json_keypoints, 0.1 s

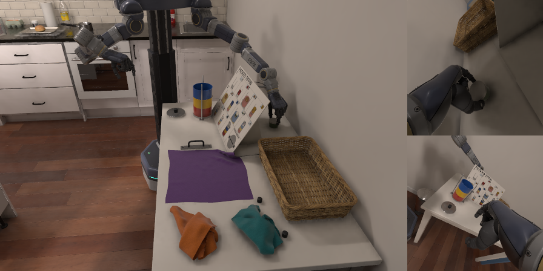R 399 -341 1100, 8 19 -98, 42 89 21, 38, tips 15 10 124, 15 84 126, 6 44 74, -10 40 66, -21 39 59. L 760 302 880, 8 3 -100, -99 12 -7, 32, tips 15 -15 124, 15 -79 125, 6 -44 66, -10 -40 58, -22 -40 53. Base. Camera 1719 -556 1604, -75 36 -55, 43 90 0
{"right": {"points": [389.7, -364.4, 1217.6, 387.2, -367.3, 1094.2, 411.5, -315.5, 1106.3], "thumb": [14.7, 10.2, 124.0], "index": [15.1, 83.9, 125.6], "middle": [6.4, 43.6, 73.9], "ring": [-9.7, 40.2, 65.8], "little": [-21.4, 38.8, 59.3]}, "left": {"points": [750.5, 298.6, 999.1, 734.2, 305.2, 877.6, 785.7, 299.2, 881.5], "thumb": [15.3, -14.5, 124.1], "index": [15.2, -79.3, 125.3], "middle": [6.2, -43.7, 65.7], "ring": [-9.7, -40.4, 57.8], "little": [-21.5, -40.4, 52.6]}, "base": [0.0, 0.0, 0.000]}

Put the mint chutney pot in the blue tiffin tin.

{"right": {"points": [389.5, -364.3, 1217.7, 387.2, -367.1, 1094.3, 411.3, -315.6, 1106.4], "thumb": [14.8, 10.3, 124.0], "index": [15.1, 84.2, 125.3], "middle": [6.3, 43.7, 73.4], "ring": [-9.8, 40.3, 65.2], "little": [-21.0, 38.9, 59.0]}, "left": {"points": [744.8, 301.3, 1011.8, 735.6, 307.1, 890.8, 772.6, 302.5, 893.6], "thumb": [16.0, -24.3, 123.1], "index": [15.9, -70.6, 124.3], "middle": [6.2, -43.6, 63.4], "ring": [-9.8, -40.9, 56.9], "little": [-21.4, -40.9, 51.5]}, "base": [0.0, -0.2, 0.000]}
